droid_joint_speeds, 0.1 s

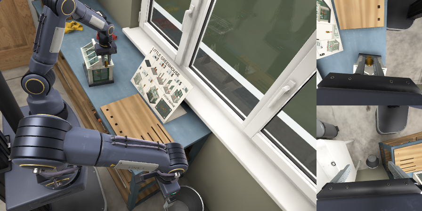R joints 2 4 -20 104 -19 66 -15, 361 -392 1106, 0 0 -100, 0 100 0, 110. L joints -17 26 -52 103 5 50 57, 403 394 1013, 0 0 -100, -100 0 0, 22. Torso joints 588. Base. Camera 141 -576 1845, 38 53 -76, 90 -42 16

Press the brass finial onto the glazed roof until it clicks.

[0.00, 0.00, 0.00, 0.00, 0.00, 0.00, 0.00, 0.00, 0.65, 0.02, 0.08, -0.57, 0.11, 0.37, -0.56, 0.88, 0.000, 0.000, 0.000, 0.00]
